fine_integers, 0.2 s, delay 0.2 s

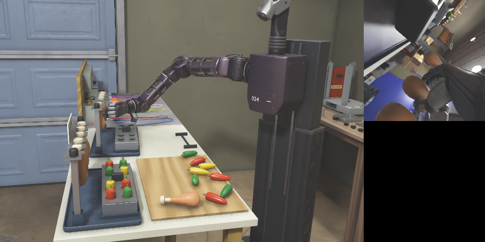R 475 -603 142, 77 -64 -5, 64 77 1, 33, tips 12 14 104, 20 62 105, 5 58 105, -8 36 47, -18 35 43. Base. Camera 1250 766 535, -65 -71 -27, -74 67 2
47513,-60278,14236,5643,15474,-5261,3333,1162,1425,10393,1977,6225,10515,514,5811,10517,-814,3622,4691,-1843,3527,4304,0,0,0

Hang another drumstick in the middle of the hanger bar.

47504,-60288,14236,5639,15473,-5274,4044,1163,937,10419,1996,6664,10541,516,6254,10559,-823,3593,4713,-1800,3472,4361,-2,-2,0
